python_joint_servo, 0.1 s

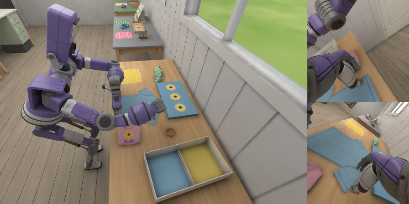R joints 100 32 -47 54 92 -90 -70, 621 -200 77, 0 0 -100, 8 100 0, 54, tips 15 12 124, 21 81 126, 4 82 125, -12 82 122. L joints 100 16 -77 112 72 -66 2, 374 -137 69, 0 0 -100, -1 100 0, 27, tips 15 -27 124, 21 -68 125, 4 -69 126, -12 -70 122. Torso joints 351. Base. Camera 472 -837 841, 16 70 -70, 98 -19 4
right.servo_j([1.743, 0.556, -0.827, 0.946, 1.600, -1.571, -1.217])
right.gripper.move(0.054)
right.move_thumb(0.015, 0.012, 0.124)
right.move_index(0.021, 0.081, 0.126)
right.move_middle(0.004, 0.082, 0.125)
right.move_ring(-0.012, 0.082, 0.122)
left.servo_j([1.753, 0.276, -1.352, 1.950, 1.249, -1.158, 0.037])
left.gripper.move(0.027)
left.move_thumb(0.015, -0.027, 0.124)
left.move_index(0.021, -0.068, 0.125)
left.move_middle(0.004, -0.069, 0.126)
left.move_ring(-0.012, -0.070, 0.122)
torso.move(0.351)
base.move(0.000, 0.000, 0.000)

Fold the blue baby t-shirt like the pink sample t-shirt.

right.servo_j([1.728, 0.553, -0.827, 0.941, 1.595, -1.557, -1.230])
right.gripper.move(0.049)
right.move_thumb(0.015, 0.011, 0.124)
right.move_index(0.021, 0.080, 0.126)
right.move_middle(0.004, 0.081, 0.125)
right.move_ring(-0.012, 0.076, 0.122)
left.servo_j([1.740, 0.279, -1.362, 1.950, 1.234, -1.148, 0.033])
left.gripper.move(0.030)
left.move_thumb(0.015, -0.024, 0.124)
left.move_index(0.021, -0.070, 0.125)
